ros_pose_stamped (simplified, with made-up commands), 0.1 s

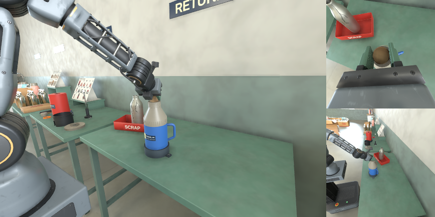R 549 -69 283, 77 27 -58, 33 -94 -1, 38. Camera 21 -468 399, 80 54 -26, 54 -84 -4
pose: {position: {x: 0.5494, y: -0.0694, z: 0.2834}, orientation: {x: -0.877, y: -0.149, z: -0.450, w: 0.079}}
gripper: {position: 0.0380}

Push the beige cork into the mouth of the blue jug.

pose: {position: {x: 0.5494, y: -0.0707, z: 0.2835}, orientation: {x: -0.880, y: -0.149, z: -0.445, w: 0.078}}
gripper: {position: 0.0285}
